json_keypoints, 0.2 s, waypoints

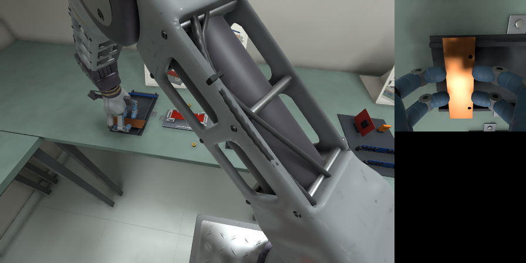R 643 533 18, 0 0 -100, 100 1 0, 29, tips 18 -23 130, 18 22 130, -18 22 130, -18 -22 130. Camera 272 203 546, 58 10 -81, 17 -98 0
{"arm": {"points": [643.1, 533.3, 138.1, 617.8, 532.6, 18.2, 667.2, 533.1, 18.0], "thumb": [18.4, -23.5, 129.8], "index": [18.4, 21.9, 130.0], "middle": [-18.4, 21.7, 130.1], "ring": [-18.4, -22.2, 130.4]}}

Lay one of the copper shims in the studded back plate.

{"arm": {"points": [649.0, 515.2, 155.4, 631.2, 514.5, 35.4, 665.7, 514.9, 35.3], "thumb": [18.4, -21.6, 128.9], "index": [18.4, 17.6, 127.9], "middle": [-18.4, 17.2, 128.2], "ring": [-18.4, -17.1, 127.9]}}
